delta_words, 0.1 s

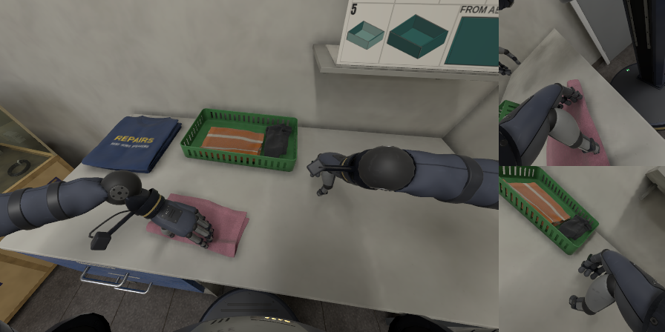R 194 410 298, -5 100 3, 0 -3 100, 47, tips 15 15 124, 21 78 125, 4 78 125, -12 79 122, -28 80 109. L -169 506 174, 2 100 -1, -97 2 24, 91, tips 15 6 125, 21 -99 126, 4 -101 125, -13 -101 122, -27 -94 107. Base. Head 0 49. Camera 922, 0 75 66, 100 0 0

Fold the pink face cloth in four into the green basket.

R right 0 close 1t500500500i500500501m500499500r500499500l500499501 L right 1 up 13 away 3 tipaway 0 close 22t500488500i500512500m500512500r500512500l500508502
